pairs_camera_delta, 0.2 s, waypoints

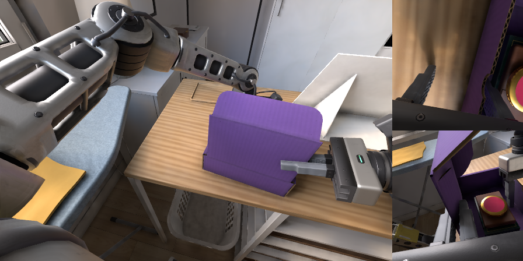R 188 65 343, -87 -1 50, 39 -64 66, 7. L 168 20 558, 23 76 61, -36 65 -67, 64. Base. Head 22 44. Camera 1238, 0 -72 -69

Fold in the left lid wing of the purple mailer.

R: position x=+0 y=+1 z=+0 rotation rx=+0.0 ry=-0.7 rz=-0.7 grip=+40 | L: position x=+0 y=+9 z=+8 rotation rx=+1.0 ry=+0.1 rz=-0.1 grip=-1 | base forward=+0 left=+0 turn_left=+0.0
